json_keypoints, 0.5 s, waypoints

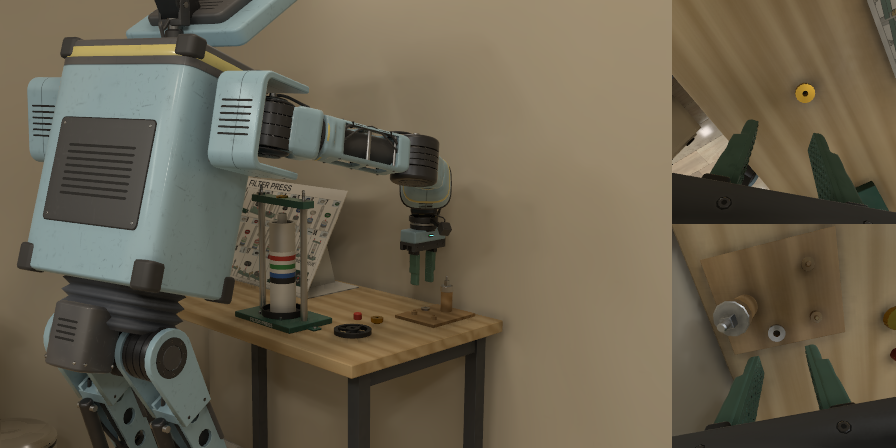R 596 -286 85, -1 0 -100, -97 24 1, 41. L 451 269 124, 0 -1 -100, 51 -86 0, 49. Base. Camera -1302 -1255 570, 83 53 -16, 54 -84 0
{"right": {"points": [596.8, -286.0, 205.3, 625.4, -293.0, 85.1, 566.5, -278.3, 85.6]}, "left": {"points": [451.3, 269.7, 244.1, 469.0, 239.4, 124.3, 433.9, 298.7, 123.9]}, "base": [0.0, 0.0, 0.000]}

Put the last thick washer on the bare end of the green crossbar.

{"right": {"points": [602.6, -294.0, 177.3, 632.1, -301.3, 57.3, 573.3, -286.1, 57.3]}, "left": {"points": [451.3, 269.8, 244.5, 469.1, 239.5, 124.7, 433.9, 298.7, 124.4]}}
